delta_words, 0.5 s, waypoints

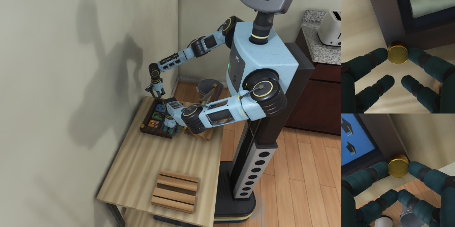R -108 1027 1132, 3 100 4, -73 0 68, 19, tips 18 -17 131, 19 18 131, -19 6 127, -19 -7 127. L -10 1027 816, 4 100 -3, 54 0 84, 20, tips 19 18 131, 19 -19 131, -19 -12 129, -19 12 129. Base. Camera 1089, -2 73 68, 100 2 0

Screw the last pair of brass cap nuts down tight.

R right 2 near 24 cw 80 close 15t500503499i500494499m500507503r500493503 L left 22 near 8 cw 79 close 15t499494498i500510497m500504499r500496499 B500500500
